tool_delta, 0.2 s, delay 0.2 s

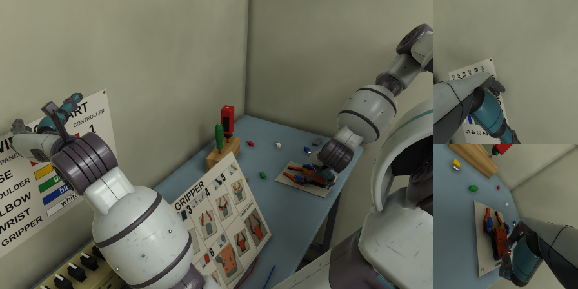R 391 830 1110, 38 91 19, -26 -9 96, 4, tips 24 40 134, 27 76 136, 9 54 92. L -366 372 734, -14 -9 99, 90 -43 9, 119, tips 21 14 152, 30 -130 154, 6 -130 154. Base. Camera 868, 0 52 85, 100 0 0

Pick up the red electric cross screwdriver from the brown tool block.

R495501487500500500501t500500500i500500500m500500500 Lt500500500 B500500500
